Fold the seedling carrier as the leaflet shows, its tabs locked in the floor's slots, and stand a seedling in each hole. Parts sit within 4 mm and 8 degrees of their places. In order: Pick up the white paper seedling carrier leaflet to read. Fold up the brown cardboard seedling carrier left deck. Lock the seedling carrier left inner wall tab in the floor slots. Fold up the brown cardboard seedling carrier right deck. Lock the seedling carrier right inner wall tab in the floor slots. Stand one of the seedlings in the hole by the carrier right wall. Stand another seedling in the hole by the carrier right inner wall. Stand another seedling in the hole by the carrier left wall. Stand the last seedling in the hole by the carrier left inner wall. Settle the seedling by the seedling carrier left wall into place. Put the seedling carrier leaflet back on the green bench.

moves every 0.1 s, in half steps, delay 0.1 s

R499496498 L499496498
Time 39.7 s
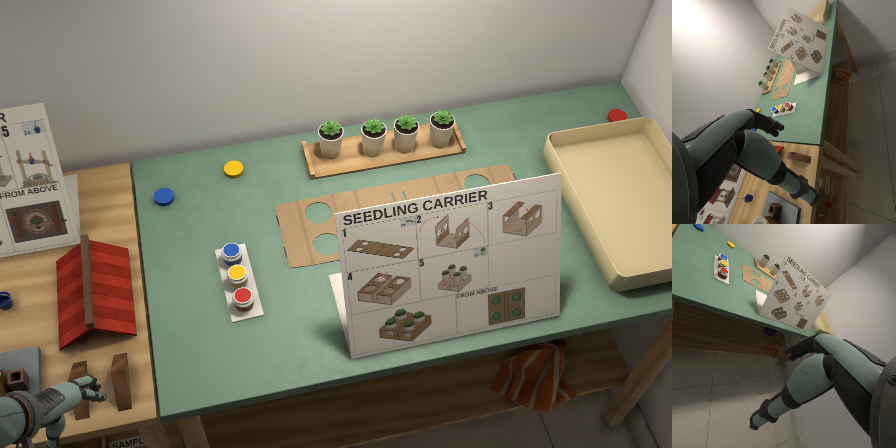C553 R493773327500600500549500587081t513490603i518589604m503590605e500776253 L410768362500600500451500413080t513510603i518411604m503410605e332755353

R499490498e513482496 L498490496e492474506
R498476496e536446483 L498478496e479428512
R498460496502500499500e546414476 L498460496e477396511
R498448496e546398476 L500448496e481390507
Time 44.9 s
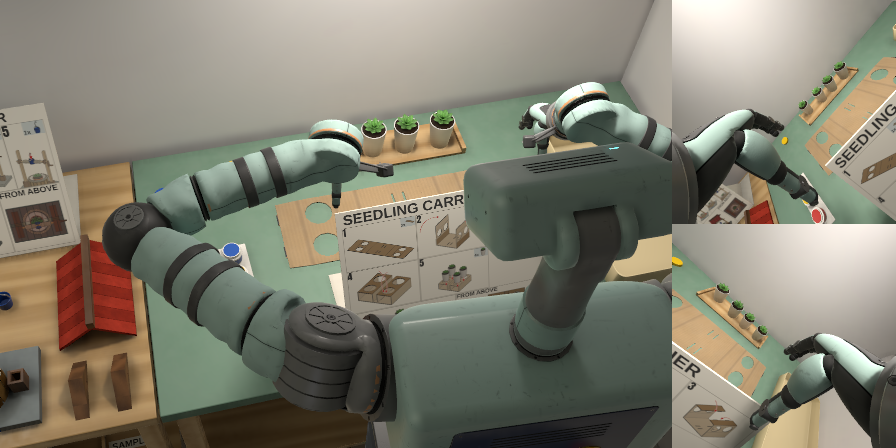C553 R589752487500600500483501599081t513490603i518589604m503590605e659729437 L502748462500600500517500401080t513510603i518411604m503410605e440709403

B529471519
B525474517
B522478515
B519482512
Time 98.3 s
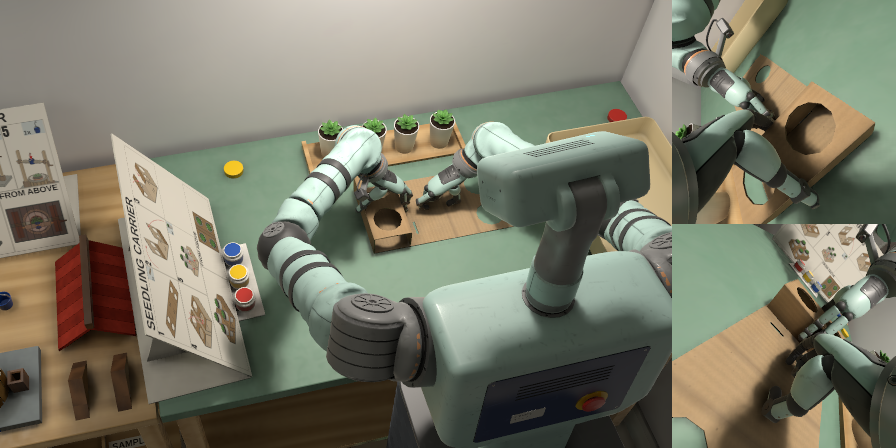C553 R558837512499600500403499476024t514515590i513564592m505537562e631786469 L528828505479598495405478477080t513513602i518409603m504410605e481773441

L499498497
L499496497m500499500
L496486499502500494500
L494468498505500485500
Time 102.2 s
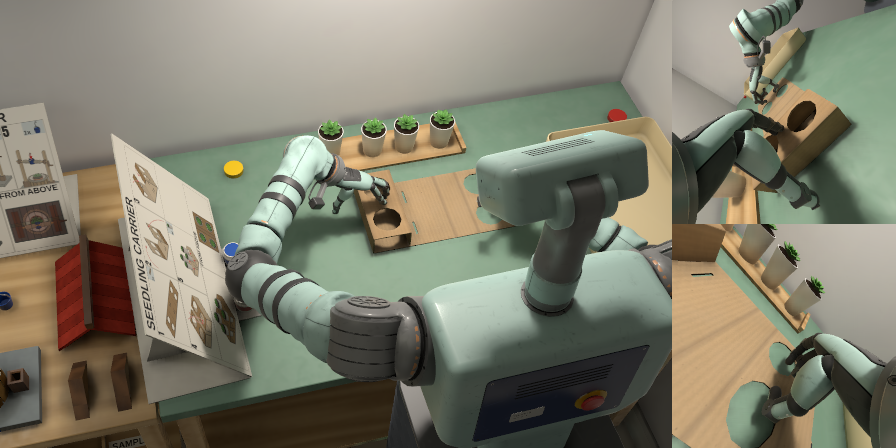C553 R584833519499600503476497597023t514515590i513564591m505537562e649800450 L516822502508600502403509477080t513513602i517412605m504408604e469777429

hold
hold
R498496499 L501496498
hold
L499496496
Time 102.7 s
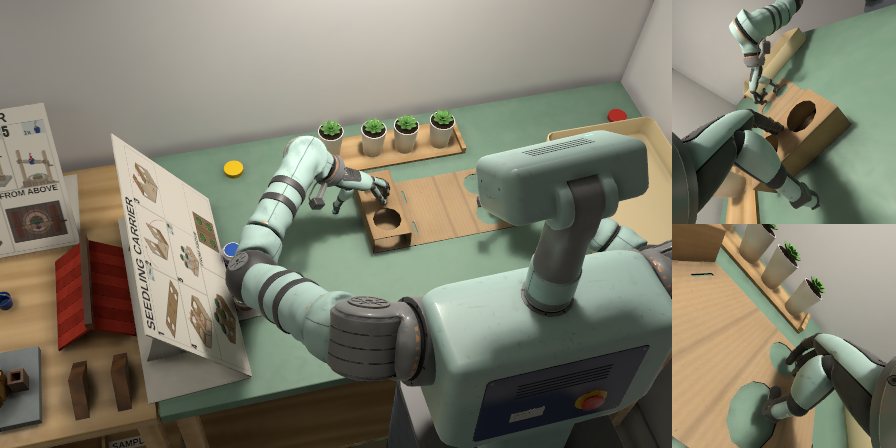C553 R584834519499600502476497597023t514515590i513564591m505537562e649800450 L516822502508600502403509477080t513513602i517412604m504408604e469777429

hold
L501496498
hold
R501504496 L501500498
R499514496 L501506498
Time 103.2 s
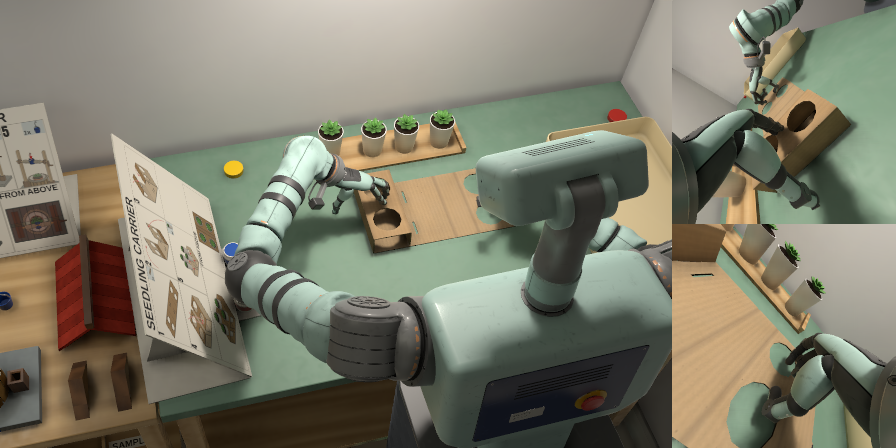C553 R584834519499600502476497597023t514515590i513564591m505537562e649800450 L516821502508600502403509477080t513513602i517412604m504408604e468777429

R499518496 L501510498
R499516496 L499510496500502500500
R501510498 L499512496i501496498
L501510498i501496498
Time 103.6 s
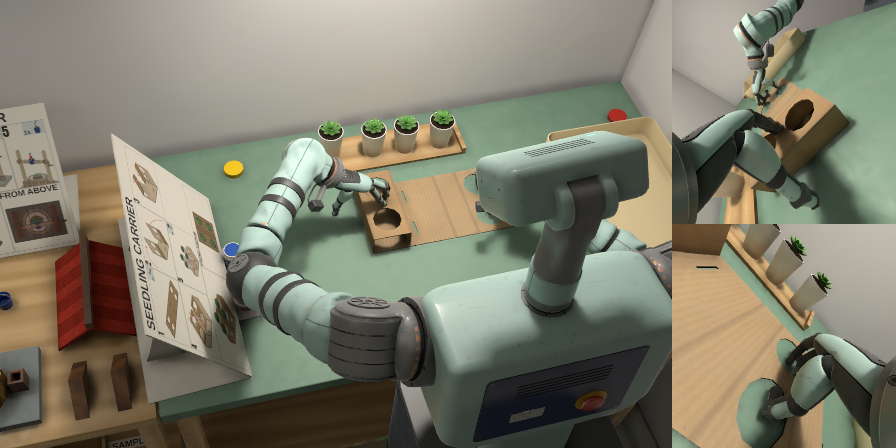C553 R584837518499600502476497597023t514515590i513564591m505537562e649801449 L516823502509600503403510477080t513513602i517411604m503407603e469778428

Li501497497
Li501497497
Li501498497
Rt500504500i500495500 Li500499499m501503502
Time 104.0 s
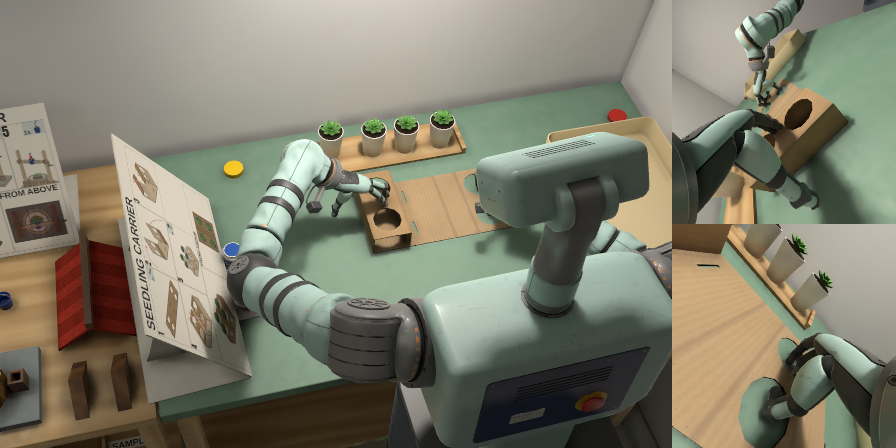C553 R584838518499600503476497597023t514515590i513564591m505537562e648801449 L516823502510599503403511477080t513513601i518408602m503406603e469778428

Li500500501
R500500500 Li500501502m501504502
Rt500502501i500495501
Rt500502501 Lm501505503
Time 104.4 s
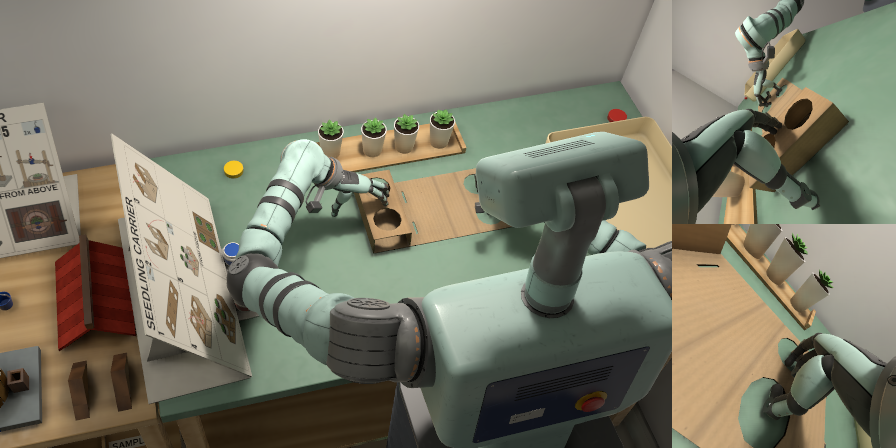C553 R583838518499600503476497597018t514517590i514560591m505537562e648801449 L516823502511599503403511477080t513513601i518407602m503406603e469778428

Rt501503500i501495500
Rt501503500i500501500
Rt501504500 Lm501505502
hold
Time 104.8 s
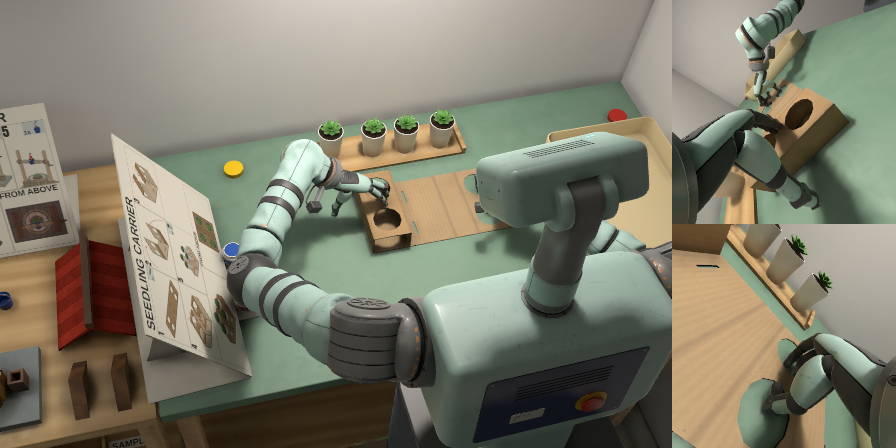C553 R583838518499600503476497597014t514521590i514558591m505537562e648801449 L516823502511599503403511477080t513513601i518408603m504406604e469778428

Rt500503500 Lm501506502
Rt500503500
hold
Rt500500499i500497499
Rt500501499i500496499m500500498
Rt500502499 Lm501506502
Rm500500497
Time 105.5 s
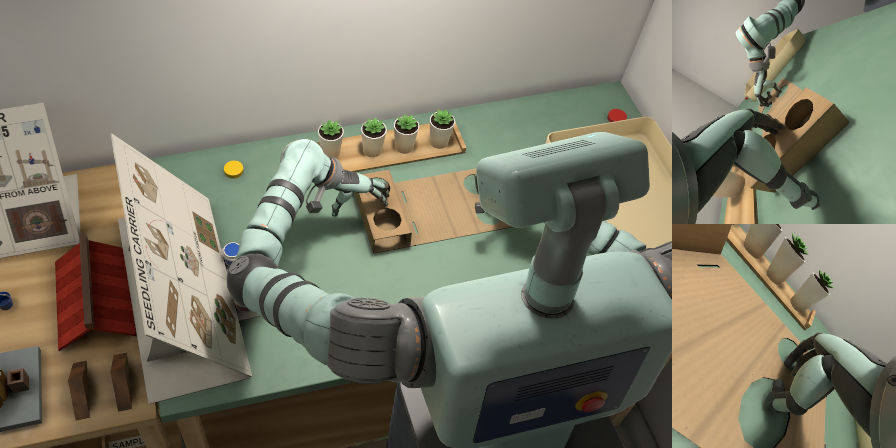C553 R583838518499600503476497597012t514523590i514558591m505537560e648801449 L516823502511599503403511477080t513513601i518408603m504407604e469778428

Lm500507502
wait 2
R501496498502500492500
R500490500503500484500
R498484499504500480500i500496499
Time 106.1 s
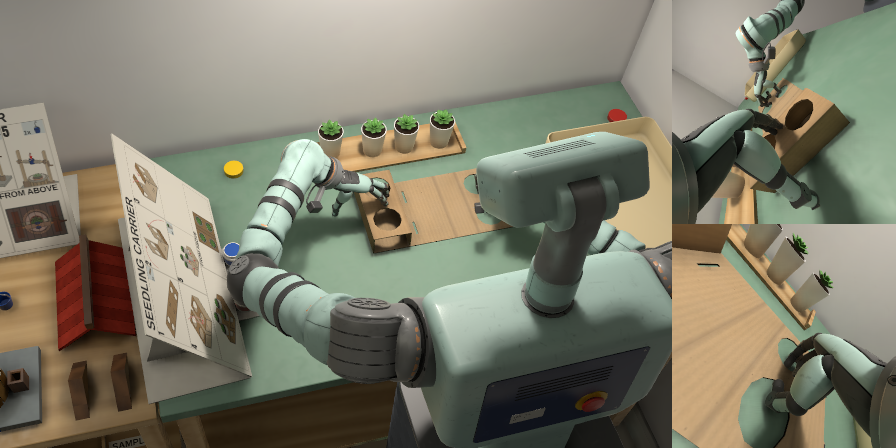C553 R584838518503600504476497597012t514523590i514558591m505537559e647801450 L516823502511599503403511477080t513513601i518408603m503407604e469778428

R496482499507500479500t500504499i501496499m500500499
R494480498507500473500t500505499i501495499 Lm501507502
R492476498508500469500t500506498i501494498m500500499
R490474497509500465500t501507498m500500499
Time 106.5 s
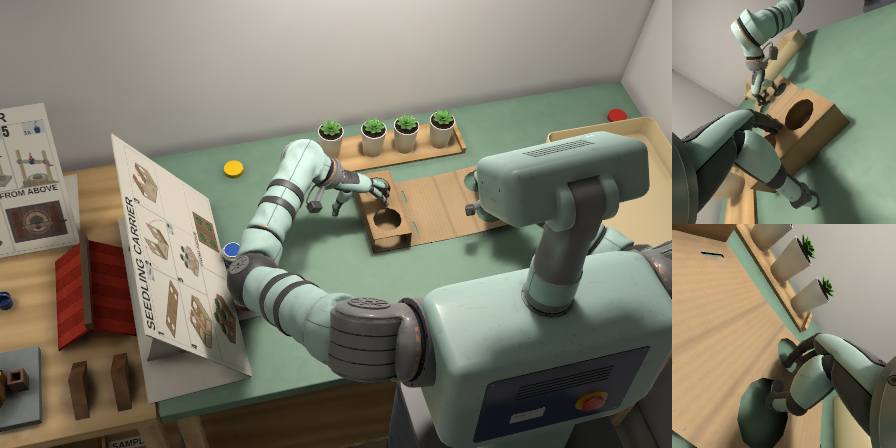C553 R583834518522597508476497597012t514523591i514557592m505537558e640801452 L516823502511599503403511478080t513513601i518408603m503407604e469778428

R489472496510500461500t501507497i501493497m500500498
R487472496508500463500t501508497i501492497
R483470494509500467500t501509496
R481472494507500473500i502491496m500500499e458492512
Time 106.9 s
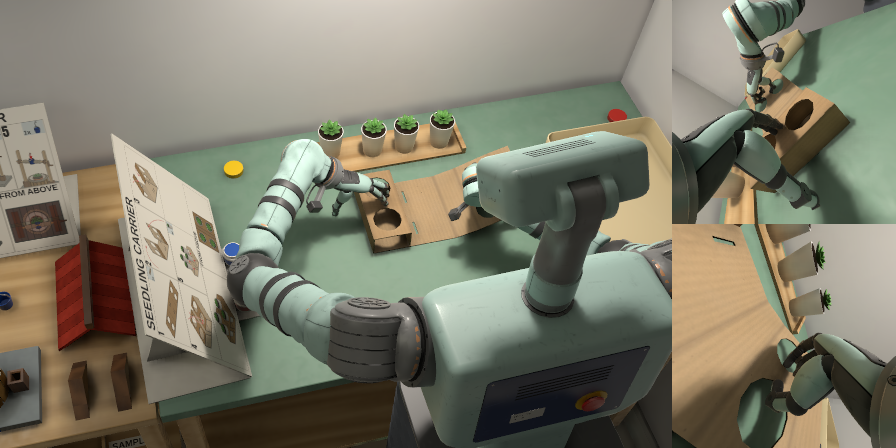C553 R582829518545588513475498597012t514523591i514557592m505537556e633801453 L516823502511599503403511477080t513513601i518408603m504407604e469778428

R481474494504500480500 Lm500508503
R479476493504500482500t501511495i502490495m500501498
R475478492504500482500
R475478494503500484500t501512495i501488495
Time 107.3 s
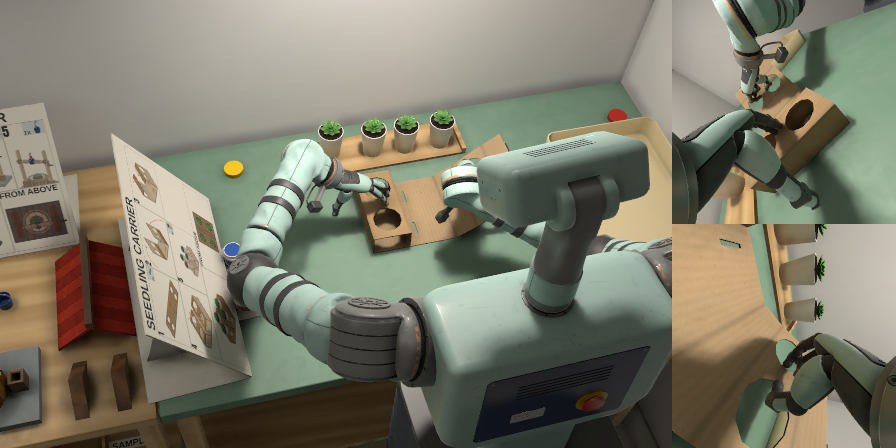C553 R579823517560578517475498597012t514523591i515557592m505537555e625800455 L516823502511599503403511477080t513513601i518408603m503408604e469778428

R475482494502500486500
R483490494503500490500
R492496498 Lm501508502
Ri502488494m500500499
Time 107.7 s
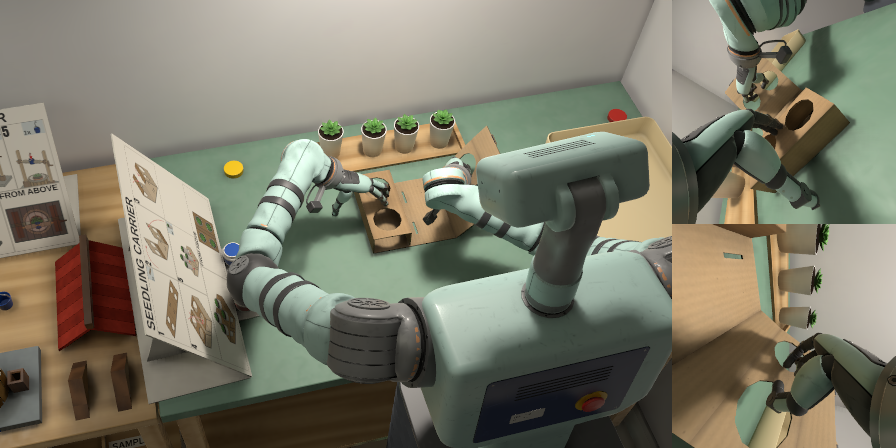C553 R575819516568571519475498597012t513523591i514557592m505538554e618799455 L516823502511599503403511477080t513513601i518408603m503407604e469778428

hold
Rt502510496i502491496
R500498500t501503499i501497499
R502494501t500499500i500501500m500500501
R502492501t499498500
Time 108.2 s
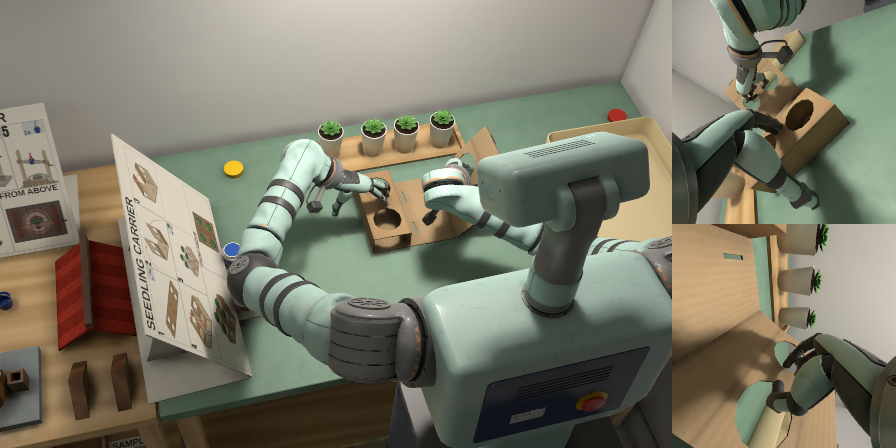C553 R575819516568571519475498597012t514523591i514557592m505538553e618799455 L516823502511599503403511477080t513513601i518408603m503407604e469778428

R504492499t499496500i499504500m500500502
R506494500497496501500t499492501i499507500m500499504
R510494501496490505500m500500505
R520494502490474511500t500496499m500500505
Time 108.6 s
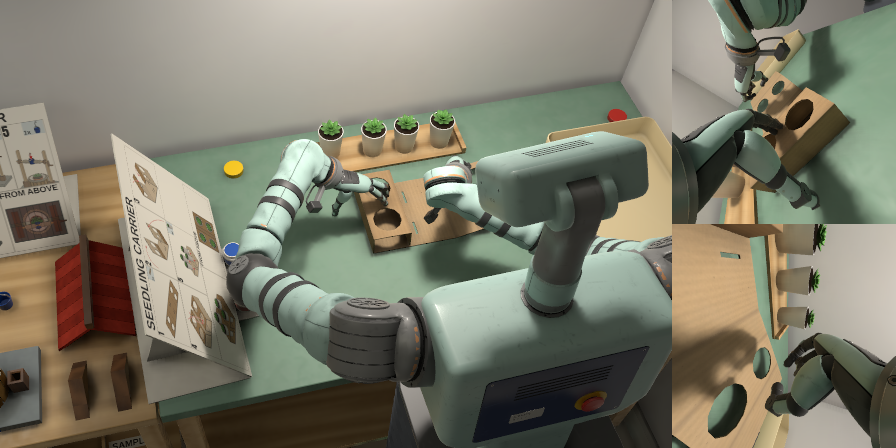C553 R575818516567572519474499597018t513519591i514561592m505537556e619799455 L516823502511599503403511477080t513513601i518408603m504407604e469778428

R530496505482456517500m500500504e598484523 L503506497496498505500
R536496505478446522500m500499503e620470526 L510490501496492507500
R538496506477444524500e625460522 L519474506498486508500m500509501
R540496507477442526500 L543472518498480508500m500505500
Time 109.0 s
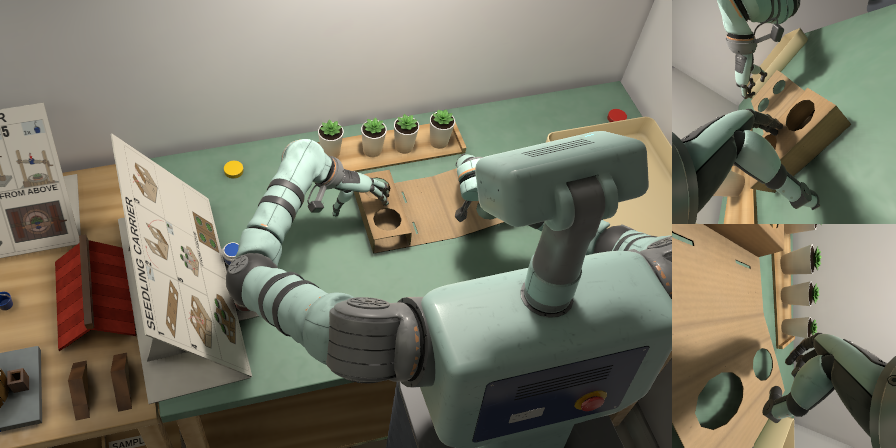C553 R580818517551581528447504585023t513515590i513564592m505537561e638796459 L517822502510599502404510475080t513513601i518408603m504410605e469777428

R540496507475442526500 L565478525496476505500m499495499
R540496507475442526500 L582486533498474506500m499493499
R540496507475442526500 L590492540498472506500m500494499
R539496508477442526500 L592494540499472504500m500497499
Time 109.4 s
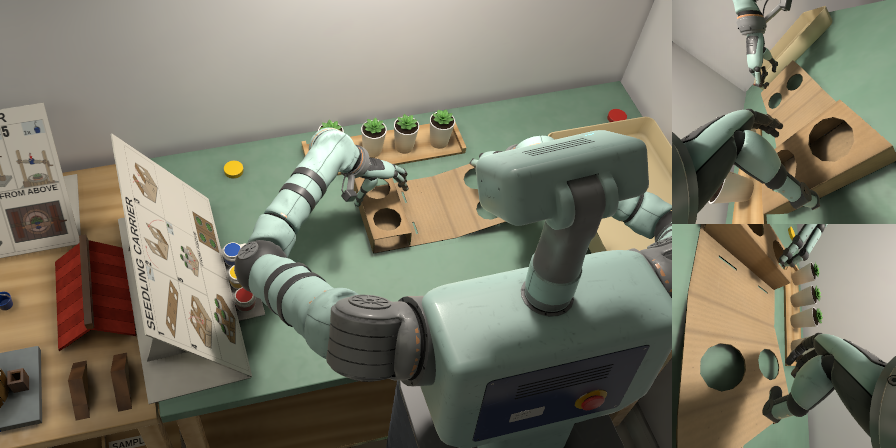C553 R587818519522593528415504553023t513515590i513564592m505536562e662785460 L529818508505600502409505458080t513513601i518408603m503411605e474775434

R538496512476442528500e533468502 L592496540499472504500
R537496514476442528500e506484508 L585502536499474502500
R537496514477442526500e481494519 L574510532503476499500
R534496511477442526500 L544532519509484490500
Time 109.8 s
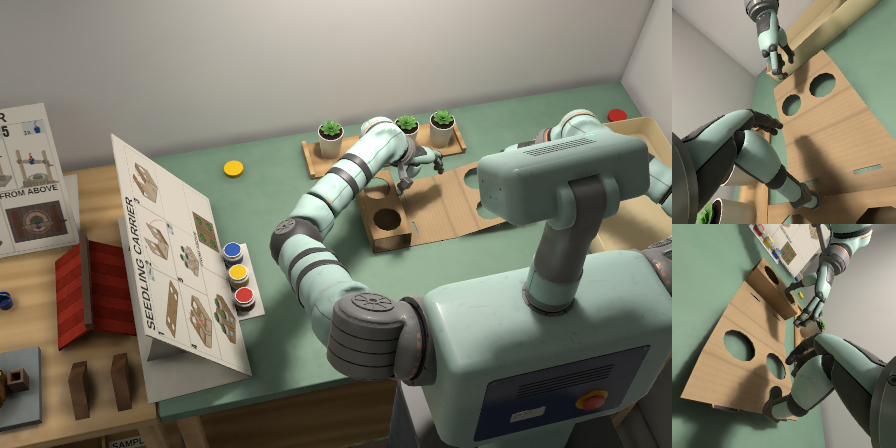C553 R596819521490599512401489506023t513515590i513564592m505536562e669777462 L551819518502600500421502439080t513514601i518408603m503408604e491773445

R529496509477446524500 L518552504515494486500
R513494504487466515500 L501538496512498489500
R501494498496488505500 L497512497
R499496496
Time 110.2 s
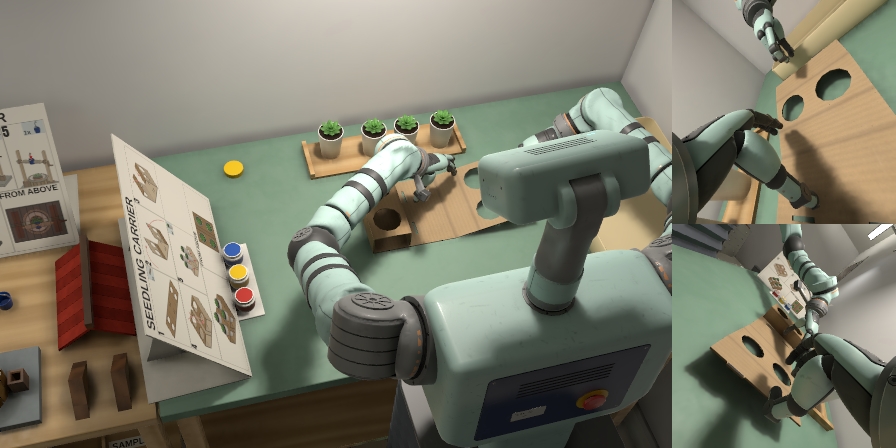C553 R601818523475597494406474478023t513515590i513564592m505536562e662776467 L556827520509599508425512435080t513514601i518408603m503408604e493779442

hold
hold
hold
L497498497
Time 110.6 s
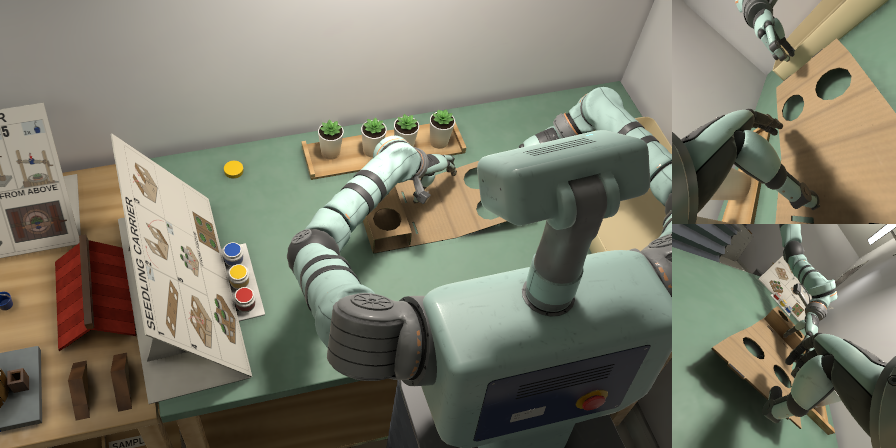C553 R601818523474596494406474478023t513515590i513564592m505536562e662776467 L556827520509599508425512435080t513514601i518408603m503408604e493780442

R495496496 L495498496
hold
hold
hold
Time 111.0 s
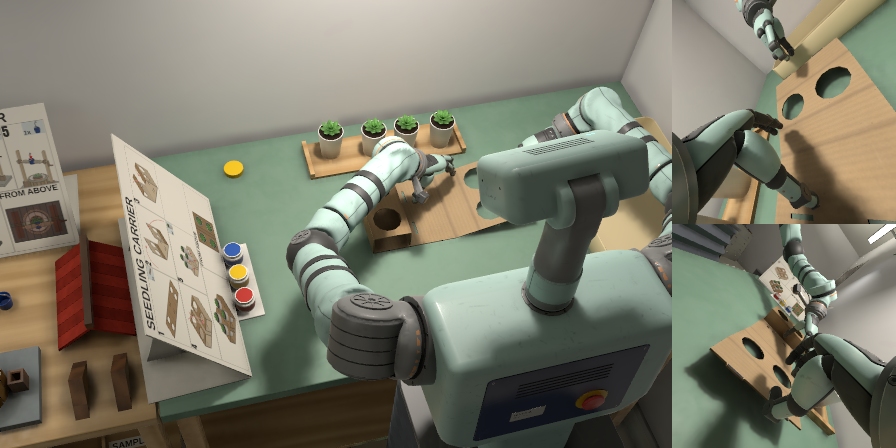C553 R601818523475597494406474478023t513515590i513564592m505536562e662776467 L556827520509599508425512435080t513514601i518408603m503408604e493780441

R501530498499500502500 L501516498
R501560498 L498532499
R499556497499500502500 L498524499
R497534497 L501508498
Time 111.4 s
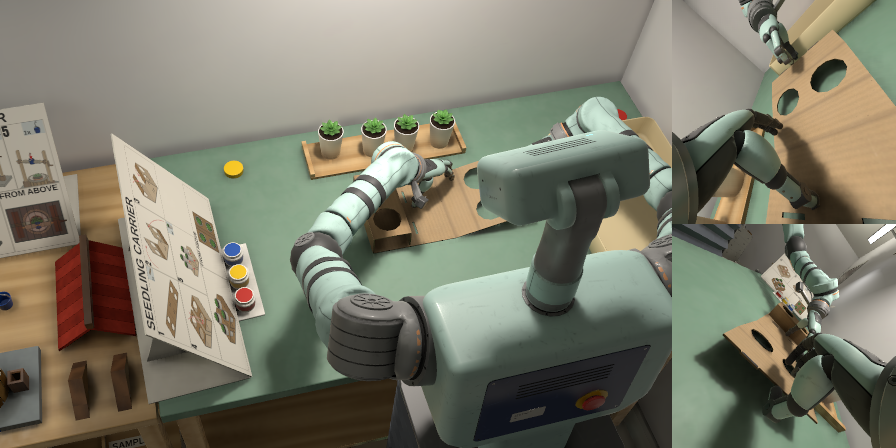C553 R601827523473596493406472478023t513515590i513564592m505536562e659779467 L556832520509599508425512435080t513514601i518408603m503408604e495781441

R490516493502500494500 L499502496
R482506492503502490500 L497502495
R477504493504502489500
R477502493504500487500 L499502497
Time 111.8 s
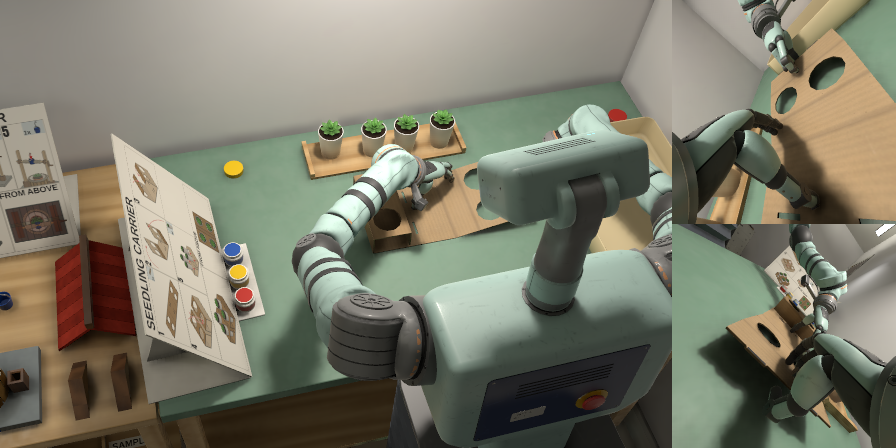C553 R598831522477597494405477478023t513515590i513564592m505536562e657781466 L556833520509599508425512435080t513513601i518408603m503408604e495782441

R481496494507500479500 L501506498496500505500
R485490495508500469500 L501510498491500510500t500499501
R487482496507500465500 L500512500490500511500
R485472495509500465500 L501512498491500510500
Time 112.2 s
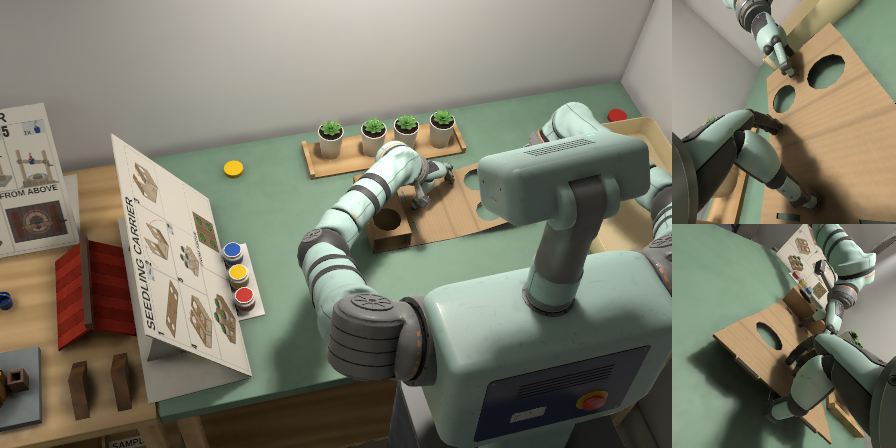C553 R595831521496600499403496477023t513515590i513564592m505536562e656779468 L556834520504600503425505434080t512514602i518408603m504407603e498780442

R481468494509500465500 L499510497494500506500
R481470494507500465500t501500500
R479472493507500465500
R475472494509498465500 Lm499501502
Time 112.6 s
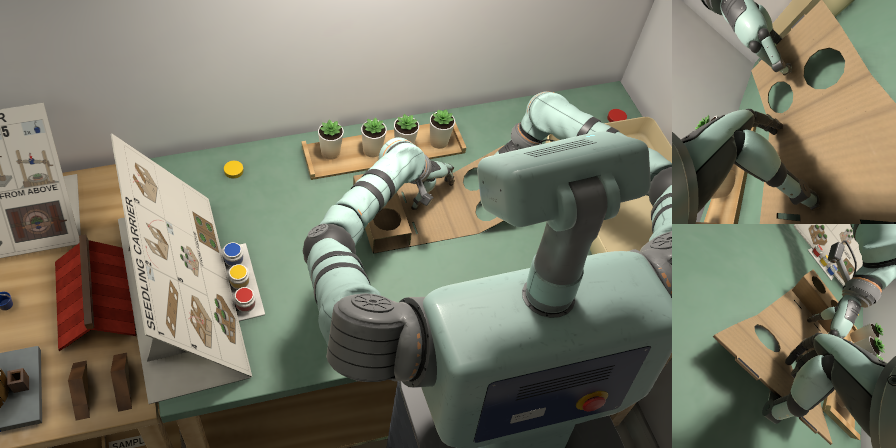C553 R592824520526596506406527478024t513514591i513564592m505536562e653770475 L556834520501600501424502434080t513514602i518408603m504407603e500779444

R475474494509500465500
R475476492509500467500
R477480493507500471500 Lt501499500
R482486496505500477500
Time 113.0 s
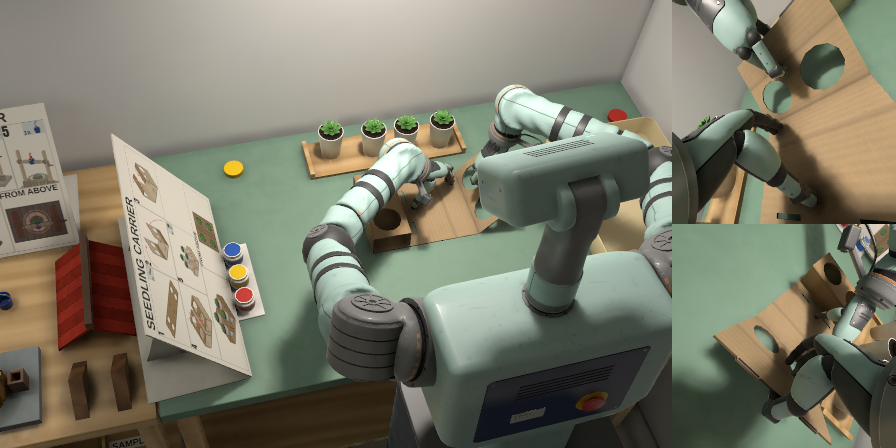C553 R588820519547588511415548480024t514514591i513564592m505536562e647765479 L556834520501600502424502434080t513513602i518408603m504407604e500779444

R496496499 Lm499502502
R514508502499500504500t500501500
R527522507498500514500 Lt500499500m498502502
R535534509496500520500
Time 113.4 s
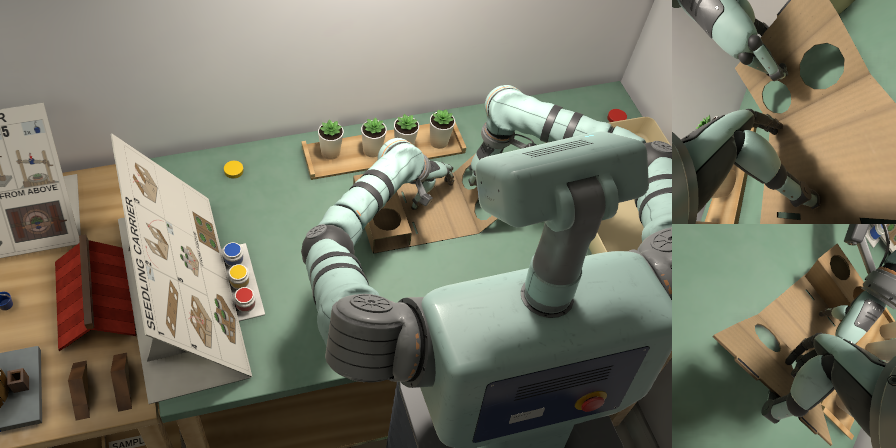C553 R589820520551585512417552481024t514514591i513564592m505536562e644764480 L556834520502600502424502435080t513513602i518408603m504407604e500779444

R535544507493500521500
R531548508495500515500 Lm498503501
R520540504501500496500
R506528500507500477500t499501499
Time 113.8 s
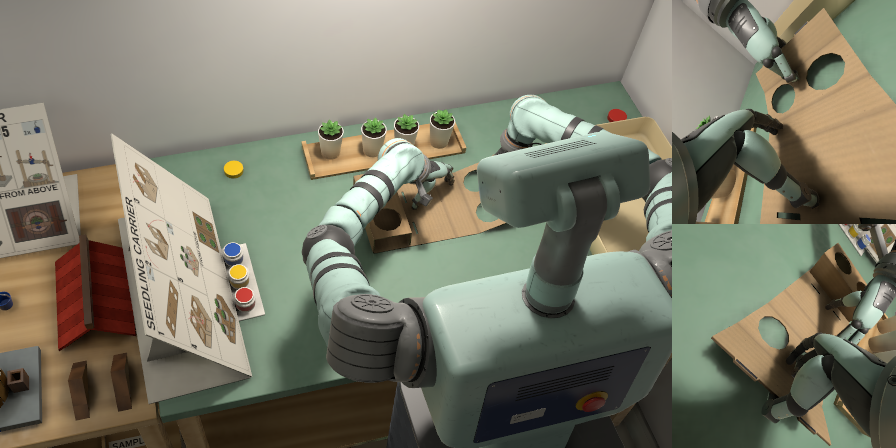C553 R596831521541591509412542479023t514515591i513564591m505536562e650771476 L556834520502600502424503435080t513513602i518408603m504407604e500779444

R492516498506500475500
R485506495504500480500i500500501
R477502493505500485500t500501498
R471500491504498489500 Lm499503501
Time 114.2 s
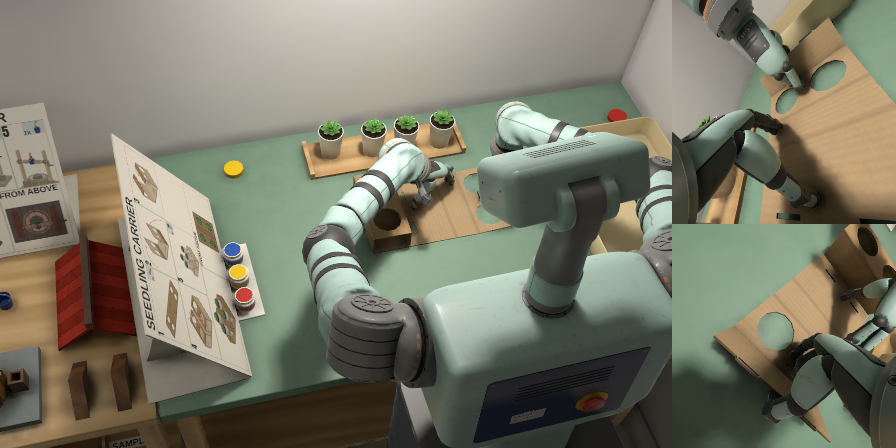C553 R594833521552585512418553481022t513514591i514560590m505536562e645770477 L556834520502600502424502435080t513513602i518408603m503407604e500779444

R467498491i499505502 Lt501500500m499503501
R465498491498500499500t500501499i499506502
R465498491498500506500
R469498492499500510500t500501499i499505501
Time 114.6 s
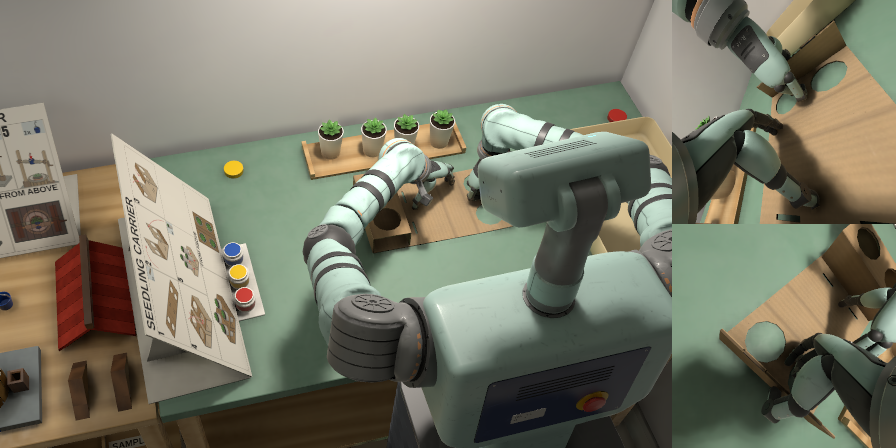C553 R588832519553584512418555481023t514514590i513563592m505536562e640770478 L556834520502600502424502435080t513513602i518408603m503408603e500779444

R481500494 Lt500500501m499503502
R490492497499500502500t499500500i500500499
R499460497499500502500t499503500i501494498m500500499
R506426500498500506500t500507499i502489496m500500497
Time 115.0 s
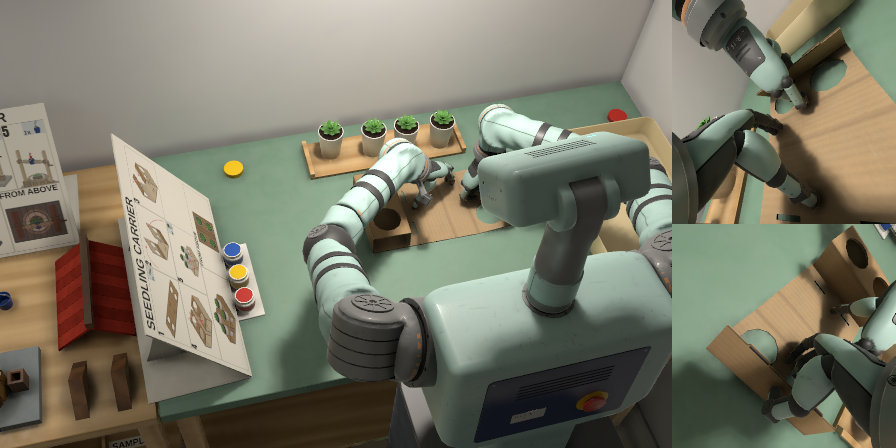C553 R585831519549586512416551481024t514514590i513565592m505536562e639771478 L556834520502600502424502435080t513513602i518408603m503408604e500779444

R522412505496500513500t500511498i502487496
R537416510493500521500t500498501i499504501m500500502 L497506497497498501500t500501499
R556436514493500521500 L496496494506500494500
R572460517494500519500 L496480494513500485500
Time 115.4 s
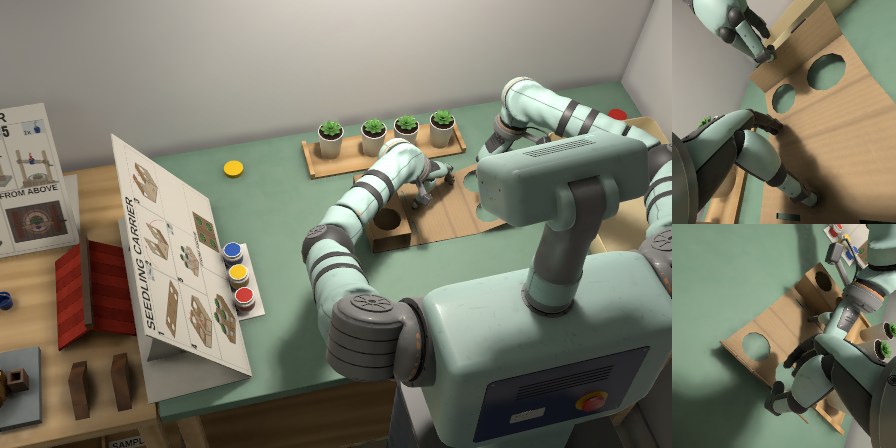C553 R591814520539592509411540479016t514519590i514558590m505536561e649764479 L556834520503600502425504434080t513513602i518408603m503408605e500779444

R582478518494500517500 L496462494510500489500
R586488519497500516500t500499500 L497454495m501498499
R591492519498500514500 L499468496e489484507
R585494517496500511500 L501486496e496490505
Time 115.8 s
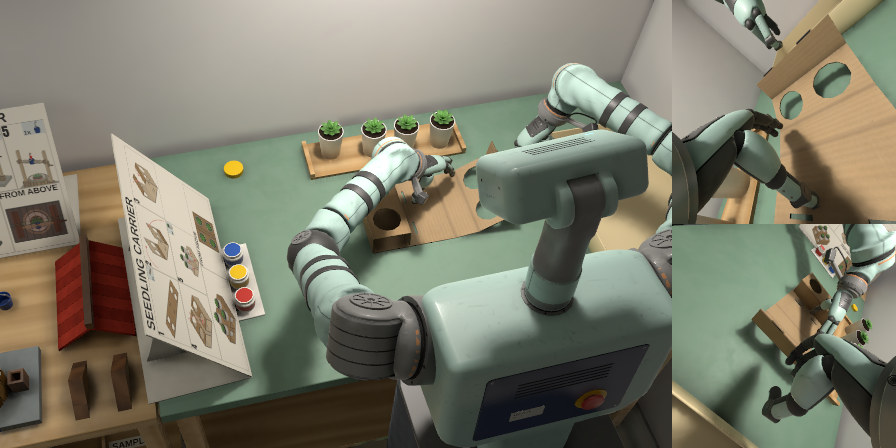C553 R612810525525597506406526478023t514515591i513564591m505536563e666761472 L556827520509599508425512435080t513514602i518408603m503409605e493779442

R551496510498500508500 L499496497e501496503
R516496503
hold
hold
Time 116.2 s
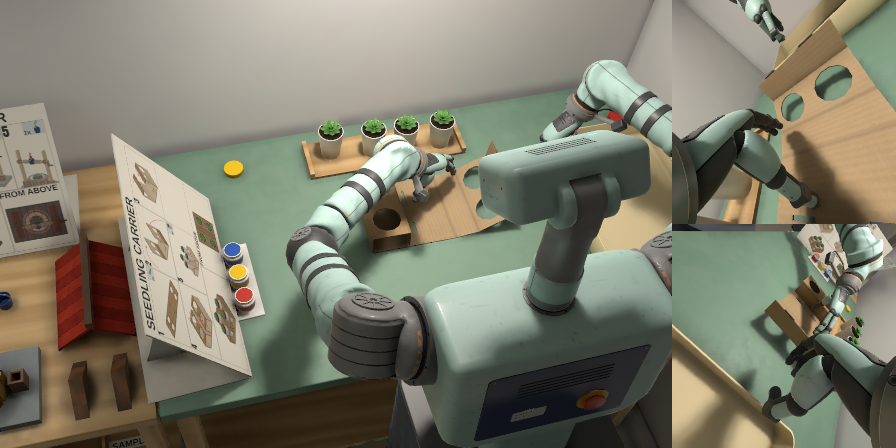C553 R619810527521598505405522478023t514514591i513564591m505536563e668761471 L556826520509599508425512435080t513514602i518408603m503408604e493779442

Ri500501500
Rt500497504i500507503m500501504
Rt500485510i500521505m499510520
Rt500472509i502536502m498539534
